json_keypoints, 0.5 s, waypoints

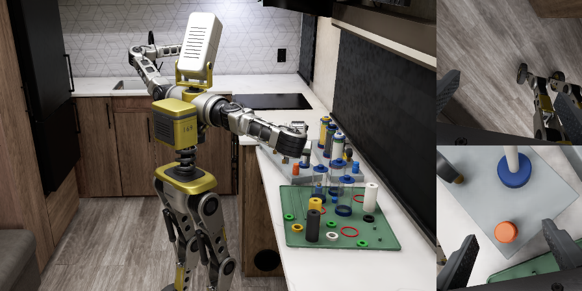R 341 -314 101, 39 25 -89, 53 -85 -1, 74. L 359 395 296, 0 0 -100, 0 -100 0, 110. Base. Camera -1020 -1314 862, 62 69 -38, 74 -67 -1
{"right": {"points": [294.6, -343.6, 207.5, 316.3, -273.9, 101.2, 366.1, -354.2, 100.7]}, "left": {"points": [359.1, 395.4, 415.6, 359.1, 330.5, 295.6, 359.1, 460.5, 295.6]}, "base": [0.0, 0.0, 0.000]}

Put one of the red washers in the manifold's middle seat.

{"right": {"points": [226.7, -482.1, 308.3, 251.4, -413.2, 202.2, 299.3, -494.5, 202.4]}, "left": {"points": [358.8, 395.3, 415.4, 358.8, 330.4, 295.4, 358.8, 460.4, 295.5]}}
